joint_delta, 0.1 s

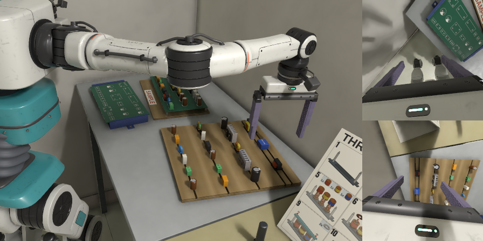R joints 73 111 -78 68 -82 89 118, 170 -750 140, 1 1 -100, -33 94 1, 128. L joints 148 -1 -135 112 -30 47 -119, 345 22 176, 0 0 -100, 0 -100 0, 128. Torso joints 347. Base. Camera -607 -643 643, 82 17 -54, 23 -97 3

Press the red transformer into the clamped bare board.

R571485453494462506467500 B500500500
